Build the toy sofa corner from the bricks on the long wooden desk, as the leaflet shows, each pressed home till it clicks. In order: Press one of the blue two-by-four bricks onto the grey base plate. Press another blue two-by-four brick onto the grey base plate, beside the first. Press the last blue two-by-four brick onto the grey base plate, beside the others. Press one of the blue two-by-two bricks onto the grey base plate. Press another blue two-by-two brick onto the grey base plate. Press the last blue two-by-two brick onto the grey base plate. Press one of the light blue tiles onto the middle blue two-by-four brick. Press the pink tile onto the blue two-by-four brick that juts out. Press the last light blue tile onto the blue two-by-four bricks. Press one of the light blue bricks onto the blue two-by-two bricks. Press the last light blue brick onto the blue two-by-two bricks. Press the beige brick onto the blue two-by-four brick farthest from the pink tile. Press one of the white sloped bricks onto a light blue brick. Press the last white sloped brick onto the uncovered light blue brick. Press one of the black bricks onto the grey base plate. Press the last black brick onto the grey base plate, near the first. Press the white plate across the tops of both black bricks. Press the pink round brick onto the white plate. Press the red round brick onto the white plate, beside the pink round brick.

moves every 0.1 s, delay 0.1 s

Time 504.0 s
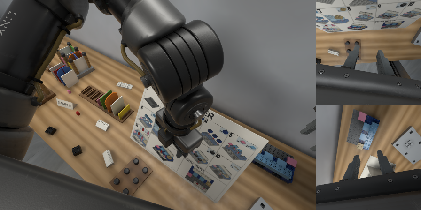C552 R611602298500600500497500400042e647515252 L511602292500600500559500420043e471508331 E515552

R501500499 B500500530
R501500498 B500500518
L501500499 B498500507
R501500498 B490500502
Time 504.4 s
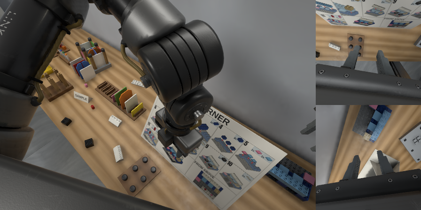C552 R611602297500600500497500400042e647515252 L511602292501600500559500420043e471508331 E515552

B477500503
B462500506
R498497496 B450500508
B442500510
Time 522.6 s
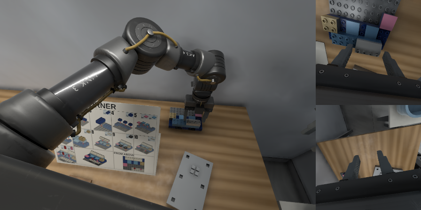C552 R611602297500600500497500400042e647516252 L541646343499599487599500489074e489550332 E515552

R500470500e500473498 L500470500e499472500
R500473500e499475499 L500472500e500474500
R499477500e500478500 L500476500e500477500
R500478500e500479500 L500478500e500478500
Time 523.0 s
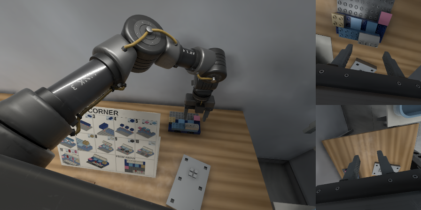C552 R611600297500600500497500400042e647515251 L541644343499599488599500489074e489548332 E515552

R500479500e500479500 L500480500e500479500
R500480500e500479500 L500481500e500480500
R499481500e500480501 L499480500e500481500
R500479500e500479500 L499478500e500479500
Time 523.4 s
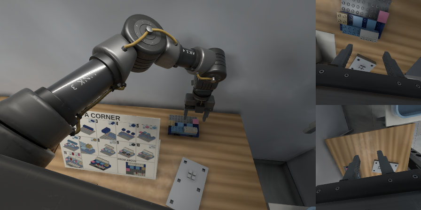C552 R611600297500600500497500400042e647515251 L541644343499599488599500489074e489548332 E515552

R500479500e500479500 L500479500e500479500
R500479500e500480500 L500480500e501480500
R499480499e500480501 L500481499e501481500
R500478499e500478500 L500478500e500478500
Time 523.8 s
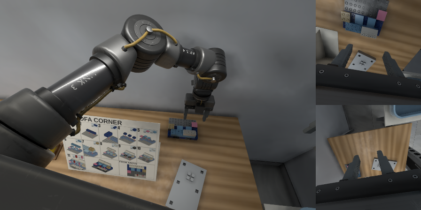C552 R611600297500600500497500400042e647515251 L541644343499599488599500489074e489548332 E515552

R500477500e500477500 L500477500e500477500
R500477500e500477500 L500476500e500477500
R499478500e500478501 L499478499e500478500
R499478500e500477501 L500478500e500477500
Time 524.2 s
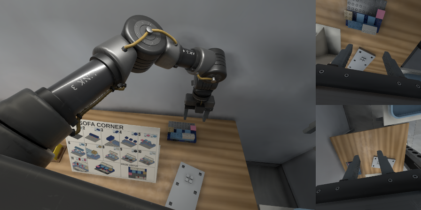C552 R611600297500600500497500400042e647515251 L541644343499599487599500489074e489549332 E515552

R500478500e500477500 L500478500e500477500
R500479500e500478500 L500478500e501479500
R500482500e501481501 L499482500e501482499
R500488500e501486502 L499488500e501487499
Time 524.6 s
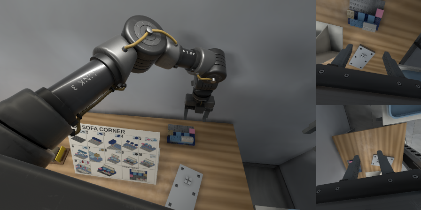C552 R611601297500600500497500400042e647515251 L541645343499599487599500489074e489549332 E515552

R500494500
L500499500
hold
hold
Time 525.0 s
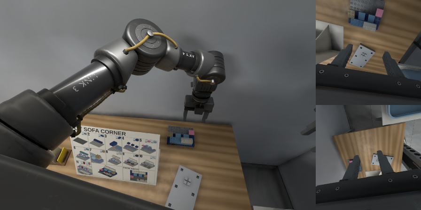C552 R611602297500600500497500400042e647515252 L541646343499599487599500489074e489549332 E515552

hold
L489497500501498500500
L476495500501496500500
L457492502501493500500
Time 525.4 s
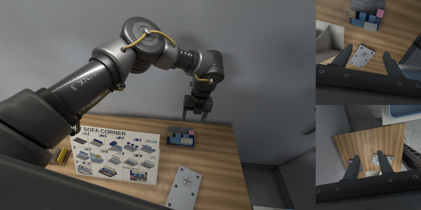C552 R611602297500600500497500400042e647515252 L538646343499599488600500491074e488549333 E515552

L443489502500491500500
L434487503501489500500
L433487501501489500500e431485519
L431487501501489500500e430485513
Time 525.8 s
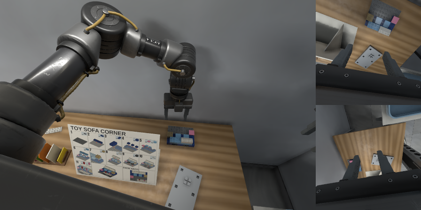C552 R611602297500600500497500400042e647515251 L516642343500599490600500504074e466544342 E515552

L433487501500489500474e432487507
L432487501500489501500
L431487501501488501500
L431489499501489501500
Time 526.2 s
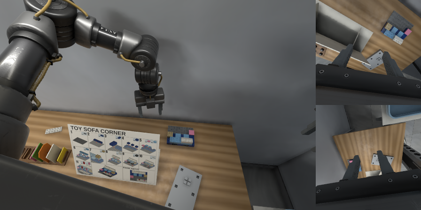C552 R611602297500600500497500400042e647515252 L488636344502600491598500519064e437539346 E515552

L431490496501489501500
L432490493501488501500e432490481
L432491489501488501500e434492476
L433492485500488501500e435496471
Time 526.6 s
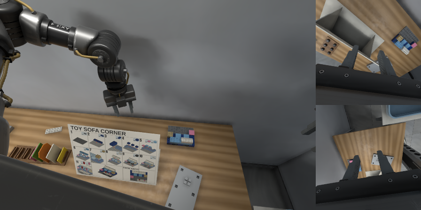C552 R611602297500600500497500400042e648515251 L461632342503600494594500535048e409535340 E515552

L434494481500489501500e434500465
L434496477501488501500e436503459
L437498473501489501500e438507454
L439501469501489501500e442512449
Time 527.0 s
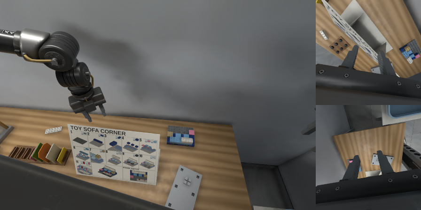C552 R611602297500600500497500400042e647515252 L435630334503600496587500550048e382535326 E515552

L440506465501488501500e444517442
L445513461501488501500
L449521459501489501500
L456531457500489501500
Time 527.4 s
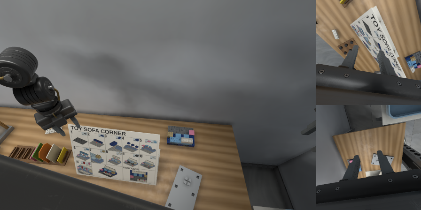C552 R611602297500600500497500400042e647515252 L412633319503600498578499563048e360542303 E515552

L463538457500490502500
L471545457500491502500
L478550458501492501500e488512467
L484553460501492501500e494506481
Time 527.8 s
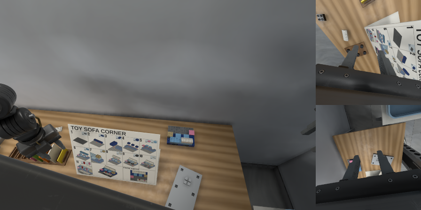C552 R611602297500600500497500400042e648515252 L398650302502600498569500573048e349553281 E515552

L487556459501492501500e499505496
L489556462501493501500
L489557462501494500500
L490556463501494500500
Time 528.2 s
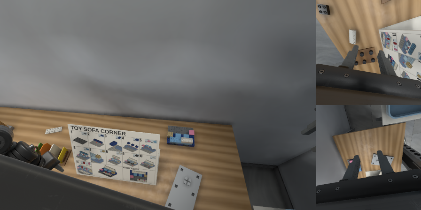C552 R611602297500600500497500400042e647515252 L393672286500600499560501580048e348556278 E515552

L490556464501494500500
R500500500 L493552469501495500500e518544523
L495545475501496500500e514543507
L497536482500497500500e510535499
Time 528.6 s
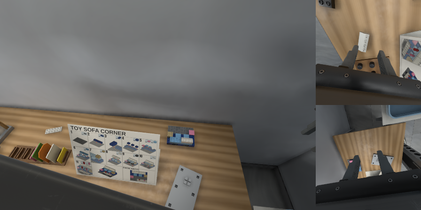C552 R611602297500600500497500400042e647515251 L389694272499600500554501584048e355569290 E515552

L498525490500498500500e506523497
L500514497
hold
hold
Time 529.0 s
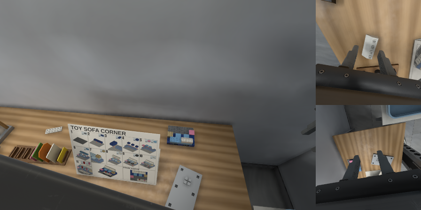C552 R611602297500600500497500400042e647515252 L388703268499600500552501585048e358580290 E515552

hold
hold
L500507499e502506499
L501515500e504513497
L501521501e505517495
